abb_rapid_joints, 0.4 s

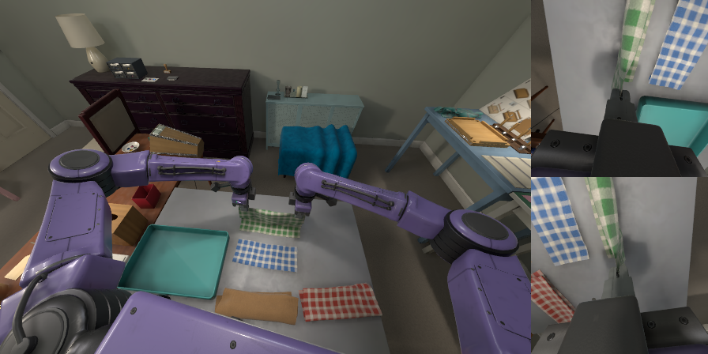R joints 84 22 83 91 -66 -98 5, 485 -25 134, 0 0 -100, 100 9 0, 2. L joints 98 48 66 109 -66 -85 0, 467 183 135, 0 0 -100, -100 -9 0, 2. Torso joints 776. Base. Camera 127 18 730, 64 15 -75, 23 -97 0
T_ROB_R: MoveAbsJ [83.6,21.9,83.4,91.5,-66.2,-97.5,5.2], vmax, fine, tool0;
T_ROB_R: g_MoveTo 2.2;
T_ROB_L: MoveAbsJ [98.3,48.1,66.1,109.4,-66.2,-84.7,-0.3], vmax, fine, tool0;
T_ROB_L: g_MoveTo 2.3;
Set_torso [776.0];
Set_base [0.0,0.0,0.0];

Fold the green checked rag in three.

T_ROB_R: MoveAbsJ [80.4,17.6,83.0,80.9,-69.3,-94.1,-2.1], vmax, fine, tool0;
T_ROB_R: g_MoveTo 0.0;
T_ROB_L: MoveAbsJ [94.0,43.6,65.9,99.8,-68.0,-80.7,-6.1], vmax, fine, tool0;
T_ROB_L: g_MoveTo 0.7;
